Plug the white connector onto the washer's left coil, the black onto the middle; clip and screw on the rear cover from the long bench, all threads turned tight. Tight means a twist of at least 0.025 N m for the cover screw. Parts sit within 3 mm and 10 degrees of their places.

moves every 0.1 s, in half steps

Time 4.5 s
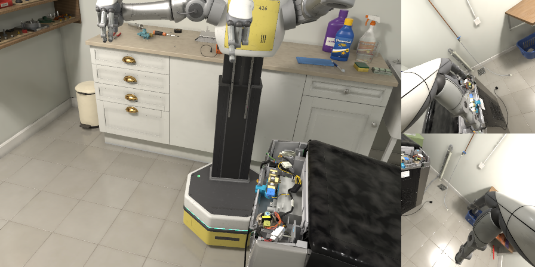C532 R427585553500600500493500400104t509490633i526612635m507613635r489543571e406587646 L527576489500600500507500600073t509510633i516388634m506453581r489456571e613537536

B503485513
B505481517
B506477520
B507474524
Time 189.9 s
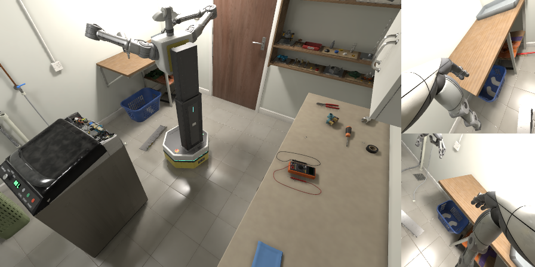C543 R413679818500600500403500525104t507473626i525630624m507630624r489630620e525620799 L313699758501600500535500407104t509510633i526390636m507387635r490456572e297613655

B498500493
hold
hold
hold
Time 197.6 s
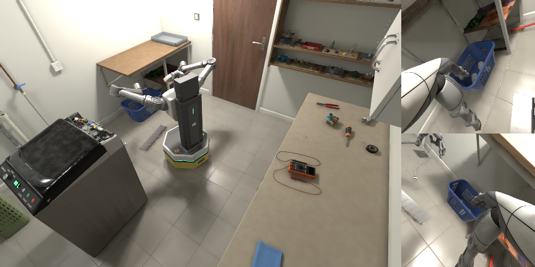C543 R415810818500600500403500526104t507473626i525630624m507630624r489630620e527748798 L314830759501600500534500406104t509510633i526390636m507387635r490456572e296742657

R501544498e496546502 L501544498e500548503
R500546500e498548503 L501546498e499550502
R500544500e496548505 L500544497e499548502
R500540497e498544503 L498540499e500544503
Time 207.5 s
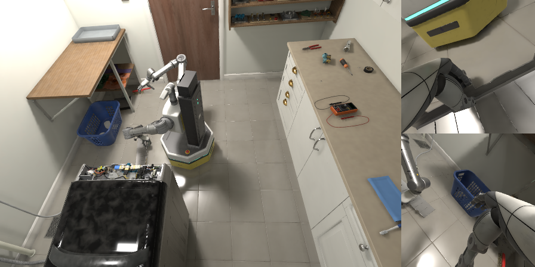C551 R316873714500600500404500471104t507473626i525630624m507630624r489630620e421813756 L297993616486597481402484489015t516467634i525437636m507433635r490456571e294877569

Lt501497500i500505500m500504500
Lt501496500i500506499m500504500
Li500505499m500504500
Lt501496500i500501499m500504500
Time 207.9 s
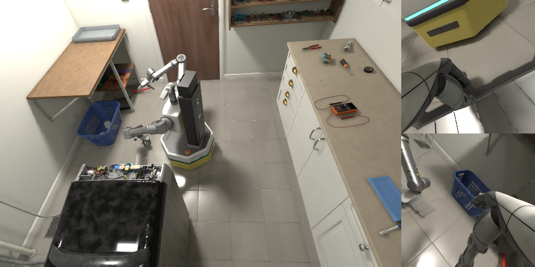C551 R316873714500600500404500471104t507473626i525630624m507630624r489630620e421813756 L297993616486597481402484488006t516463634i526442636m507438635r490456571e294877569

Lt501497500i499500500m500504500
Lt501497500i499500500m500504500
Lt501497500m500504500
Lt500497501m501500500
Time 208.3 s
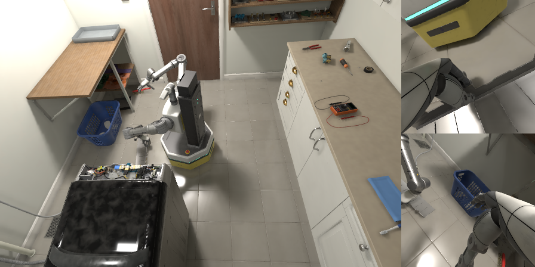C551 R316873714500600500404500471104t507473626i525630624m507630624r489630620e421813756 L297993616486597481402484488001t517459634i525442636m507442636r490456571e294877569

Lt500497501i501500500
Lt501493497i500505498m500505497
Lt503475488i497514494m498514493r500500498
Lt505460476i495522489m497522487r500500497
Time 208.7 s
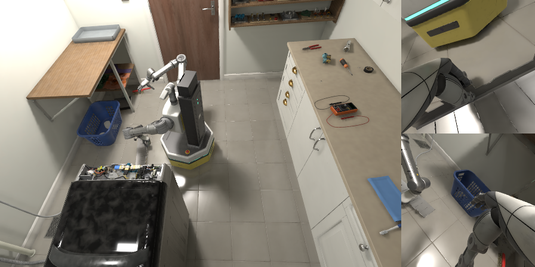C551 R316873714500600500404500471104t507473626i525630624m507630624r489630620e421813756 L297993616486597481402484488000t517457634i526443635m507443635r490456570e294877569

Lt506457472i494523488m498522486r500500497
L500496500t506457473r500500497
L500490500t506458473r500500497
L500478500t506458473m498522486r500500497
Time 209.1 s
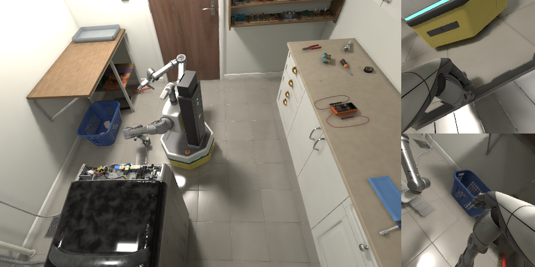C551 R316873714500600500404500471104t507473626i525630624m507630624r489630620e421813756 L297993616486597481402484489000t518456633i525444635m506444634r490456566e294877569

L500464500t506458473r500500497
L500450500500500500500t506458473r500499497
L500440500t506458473m498521487r500499497e484454491
L500436500t506458473e484450491
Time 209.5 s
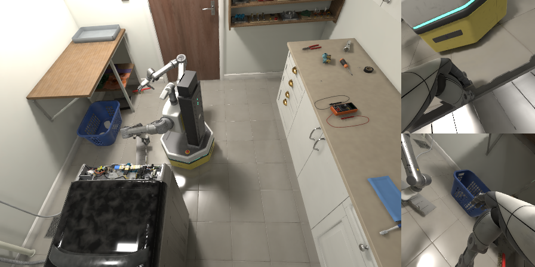C551 R316873714500600500404500471104t507473626i525630624m507630624r489630620e421813756 L297983616486597481402484489000t518456633i525444635m507445634r490455562e291869567

L499436498t506457473r499499498e486452491
L502436499t506457473m498520488e487454490
L500436500t506457473r499499499e490454491
L500436500t506457473r500499499e491456488
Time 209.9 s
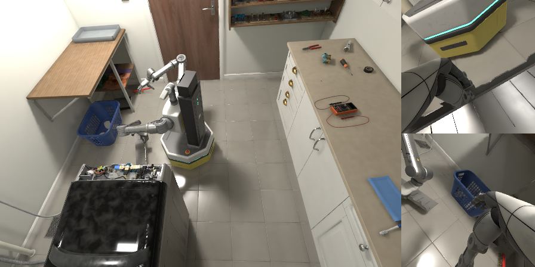C551 R316873714500600500404500471104t507473626i525630624m507630624r489630620e421813756 L297970616486597481402484489000t517456633i525444635m507445634r489454561e288858564

L502440499t506457473e493460488
L502446499t506457473e494464491
L500458500t506457473e497472497
L500472500t506457473i494523488e498482501
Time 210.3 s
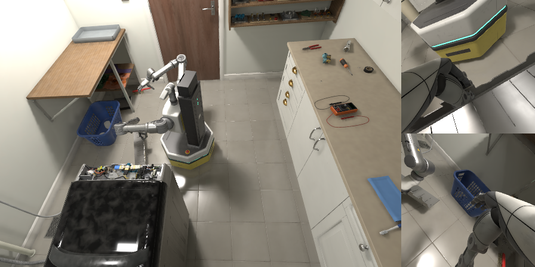C551 R316873714500600500404500471104t507473626i525630624m507630624r489630620e421813756 L297959616486597481402484489000t517456633i525444635m507445634r489453560e287850561

L500486500t506457473m498519489
Lt506457473
Lt506457473
Lt506457473
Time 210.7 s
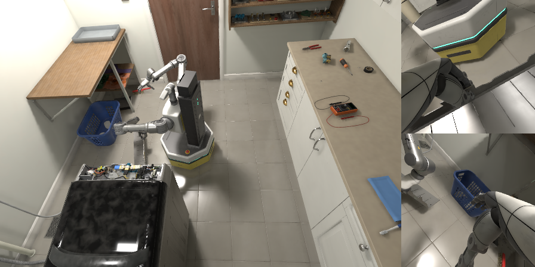C551 R316873714500600500404500471104t507473626i525630624m507630624r489630620e421814756 L297958616487597481402484489000t517457633i526444635m507445634r489453560e287849561

Lt506457473
R499494498e496496501 L500494500t506457473e501498502
R499488498e496490501 L500488500t506457473e501492502
R502482499e496484501 L500480500t506457473e501484504
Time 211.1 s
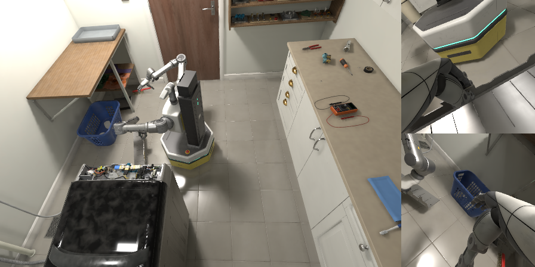C551 R316872714500600500404500471104t507473626i525630624m507630624r489630620e421813756 L297957616487597481402484489000t517457633i526444635m507445634r489453560e287848561

R502476499e496478501 L502474499t506457473e501478504
R502468499e496472500 L500468500t506457473e501472504
R501462497e496466500 L500464500t506457472e500466504
R501456497e496460500 L499456498t506457472e499460503
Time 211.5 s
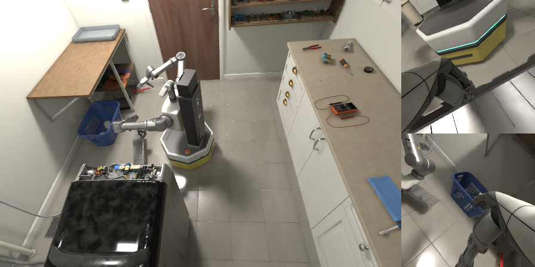C551 R316865714500600500404500471104t507473626i525630624m507630624r489630620e421807756 L297950616487597481402484489000t517457633i526444635m507445634r489453560e287842561

R499450498e496456500 L501448497t506457472e500454500
R500446500e497456499 L502444499t506457472e500452500
R502450499e497460499 L500450500t506457472e501456502
R502458499e496464501 L500458500498500501500t506457472i494523487e501464502
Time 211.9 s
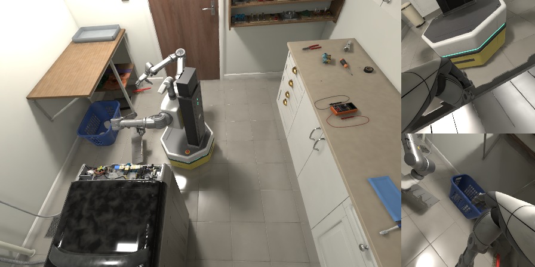C551 R316855714500600500404500471104t507473626i525630624m507630624r489630620e421797756 L297940616487597481402484489000t517457633i526444635m507445634r489453560e287832560

R501458497e494460502 L500456500t506457472e501462502
R501452497e496456500 L502452499t505457472e501456504
R501456497e496458500 L502456499t505457473m498518490e500458504
R500460500e496462500 L502460499t505457473e501462504
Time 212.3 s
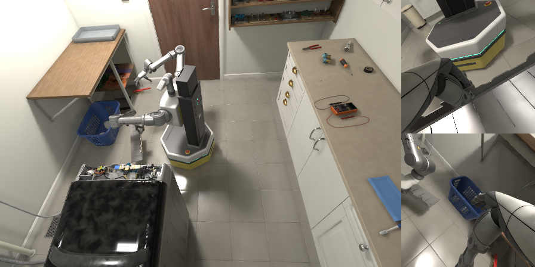C551 R316846714500600500404500471104t507473626i525630624m507630624r489630620e421789756 L297931616487597481402484489000t517457633i525444635m507445634r489453560e287824560

R499462498e496464501 L500460500t505457472e501464502
R501460497e496464501 L499460498t505457473e501464502
R501456497e496460501 L499456498t505456473e501460502
R502452499e496458501 L502454499t505456473e501456502
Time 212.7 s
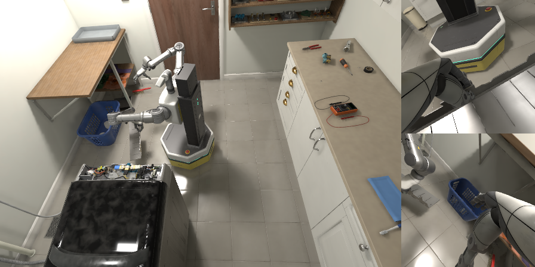C551 R316838714500600500404500471104t507473626i525630624m507630624r489630620e421780756 L297922616487597481402484489000t517457633i525444635m507445634r489453560e287815560

R502450499e496454500 L502450499t505456472e500454504
R502456499e496456500 L502454499t505456472e500456504
R501458497e496460500 L500456500t505456472e501460502
R501462497e494464502 L500460500t505456472e501464504
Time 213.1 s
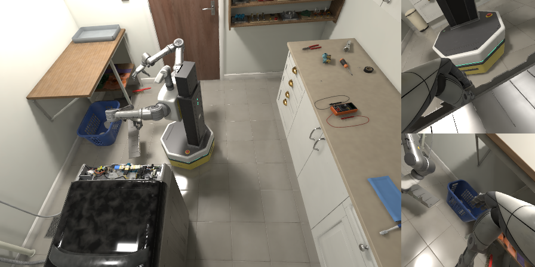C551 R316829714500600500404500471104t507473626i525630624m507630624r489630620e421771756 L297913616487597481402484489000t517457633i525444635m507445634r489453560e287806560

R501456497e494460502 L499456498t505456472e501460502
R501452497e496454500 L501452497t505456472e501454502
R501452497e496456500 L502452499t505456472e501456502
R502456499e496460500 L502454499t505456472e500458504
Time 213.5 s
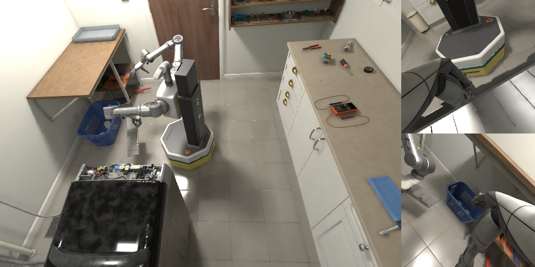C551 R316819714500600500404500471104t507473626i525630624m507630624r489630620e421762756 L297904616487597481402484489000t517457633i525444635m507445634r489453560e287797560

R502458499e496462501 L500456500t505456472e501460504
R501458497e494460502 L500458500t505456472e501460504
R501454497e494456500 L502454499t505456472e501458504
R501452497e496454500 L501452497t505456472m498517490e501456502
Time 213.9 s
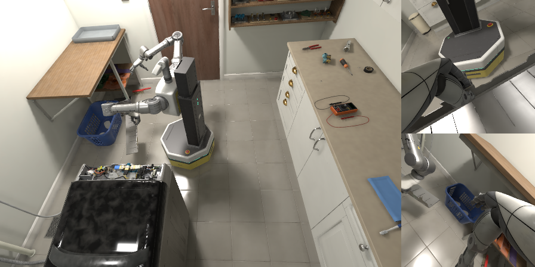C551 R316810714500600500404500471104t507473626i525630624m507630624r489630620e421753756 L297895616487597481402484489000t517457633i525444635m507445634r489453560e287788560

R501454497e496458500 L501454497t505456472e501458502
R501458497e494462500 L502458499t505456472e501460504
R502456499e494462500 L500456500t505456472e500460504
R502454499e496458500 L500454500t505456472m498517491e501458502
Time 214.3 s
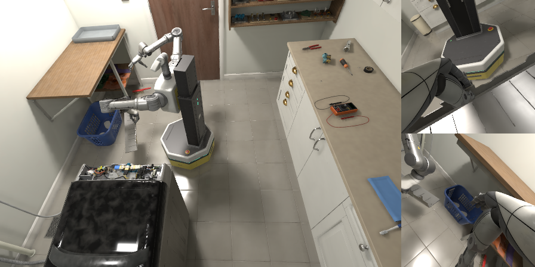C551 R316801714500600500404500471104t507473626i525630624m507630624r489630620e421744756 L297886616487597481402484489000t517457633i525444635m507445634r489453560e287779560

R501458497e494460500 L501456497t505456472e501460502
R501456497e494460500 L501454497t505456472e501460502
R501456497e494460500 L502456499t505456472e501458504
R501454497e496458500 L502454499t505456472e500458504
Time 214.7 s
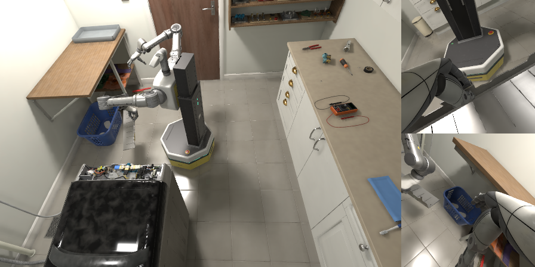C551 R316793714500600500404500471104t507473626i525630624m507630624r489630620e421735756 L297877616487597481402484489000t517457633i525444635m508445634r489453560e287770560

R501460497e494462500 L502460499t505456472e501464504
R501458497e494462502 L499458498t505456472e501462502
R501454497e494458500 L499454498t505456472e501458504
R502454499e496458500 L502452499t505456472e500456504
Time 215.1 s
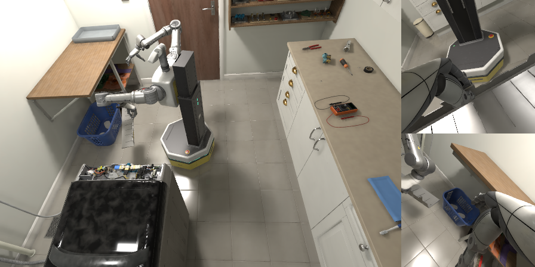C551 R316784714500600500404500471104t507473626i525630624m507630624r489630620e421726756 L297868616487597481402484489000t517457633i525444635m508445634r489453560e287761560

R502460499e496462500 L502458499t505456472e500462504
R501462497e494464500 L502462499t505456472e501466504
R501464497e494464502 L501464497t505456472e501466504
R501468497e493462503 L501468497t505456472e500466506
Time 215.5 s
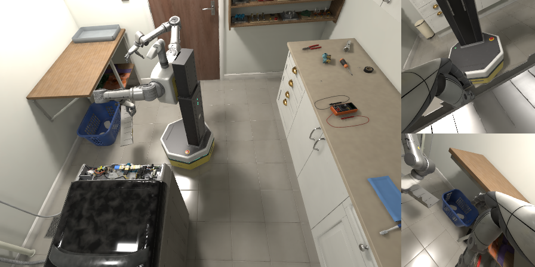C551 R316776714500600500404500471104t507473626i525630624m507630624r489630620e421718756 L297861616487597481402484489000t517457633i525444635m508445634r489453560e287753560

R501474497e494470500 L501474497t505456472e500474506
R501480497e494482500 L502480499t505456472e500484504
R501488497e496492501 L500486500t505456472e501494504
Lt505456472e501498502
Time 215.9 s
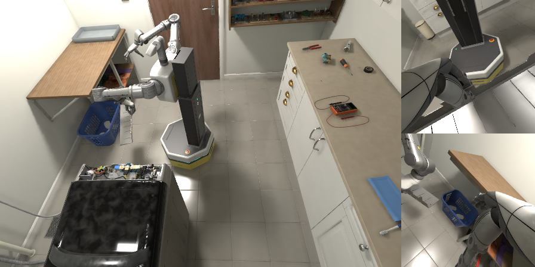C551 R316774714500600500404500471104t507473626i525630624m507630624r489630620e421713756 L297858616487597481402484489000t517457633i525444635m508445634r489453560e287749561

Lt505456472
Lt505456472
Lt505456472
Lt505456472
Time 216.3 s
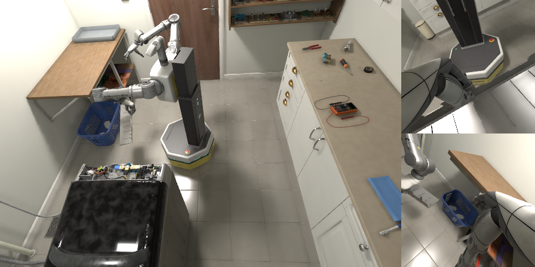C551 R316774714500600500404500471104t507473626i525630624m507630624r489630620e421714756 L297858616487597481402484489000t517457633i525444635m508445634r489453560e287749561

Lt504456472
R501490497 L502490499t504456472
R501482497e496486500 L502482499t504456472e500484504
R503472497e496474500 L501472497t504456472i495523488e500472506
R503464497e494466502 L501464497t504456472e501466504
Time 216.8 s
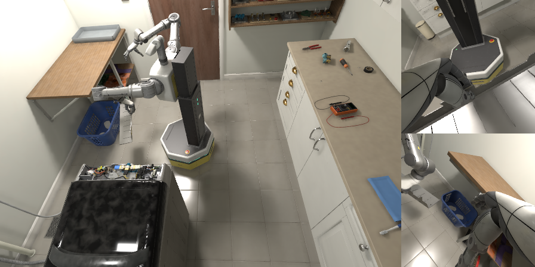C551 R316770714500600500404500471104t507473626i525630624m507630624r489630620e421711756 L297855616486597481402484489000t517457633i525444635m508445634r489453560e287746561

R501458497e494460502 L502456499t504456472e501462502
R501450497e494456500 L502450499t504456472e501456502
R501442497e496456500 L501442497t504456472e500450500
R502448499e496458500 L501446497t504456472e501454502
